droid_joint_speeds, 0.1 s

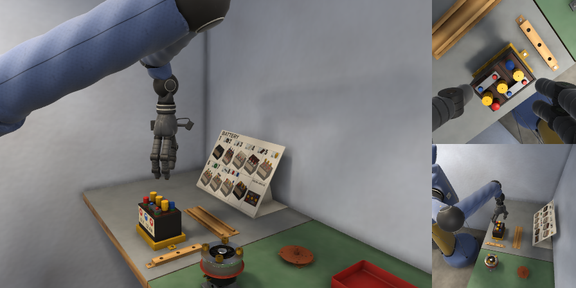R joints 132 49 -123 124 -76 22 -50, 620 -297 244, -1 0 -100, -86 -50 1, 75, tips 0 -49 177, 15 48 178, -15 48 178. Torso joints 682. Base. Camera -54 -1042 558, 76 61 -23, 63 -78 1

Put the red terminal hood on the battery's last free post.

done
